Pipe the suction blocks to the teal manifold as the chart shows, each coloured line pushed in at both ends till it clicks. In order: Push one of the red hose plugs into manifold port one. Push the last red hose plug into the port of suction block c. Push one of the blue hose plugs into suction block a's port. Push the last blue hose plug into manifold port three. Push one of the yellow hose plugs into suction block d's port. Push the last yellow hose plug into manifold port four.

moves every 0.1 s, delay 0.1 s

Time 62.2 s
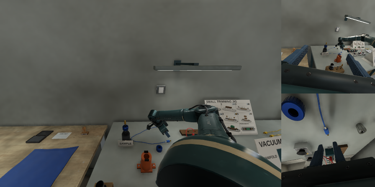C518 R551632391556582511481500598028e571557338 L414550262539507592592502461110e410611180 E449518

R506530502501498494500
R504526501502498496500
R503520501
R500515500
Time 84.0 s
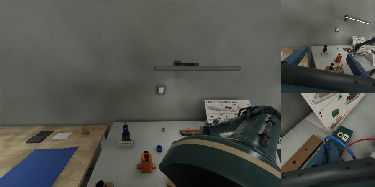C518 R633634396551564558575500434015e597547313 L414550262539507592592502461110e411611180 E449518

R500512501
R501502501500500500500
R500502501499500501500
hold
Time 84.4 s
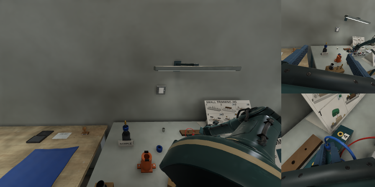C518 R633635396551563559575500434015e597547313 L414550262539507592592502461110e411611180 E449518

hold
hold
hold
R500500501499500501500
R500499501
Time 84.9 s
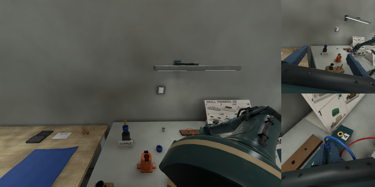C518 R633635396551564558575500434015e597546313 L414550262539507592592502461110e410611180 E449518

hold
hold
hold
R500499501501500500514
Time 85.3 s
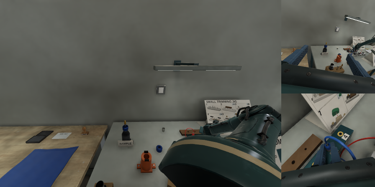C518 R632635396550565557575500434015e596546313 L414550262539507592592502461110e410611180 E449518

R500499501501500500508
R500500500500500500500
R501500499
R499498498
R496494494
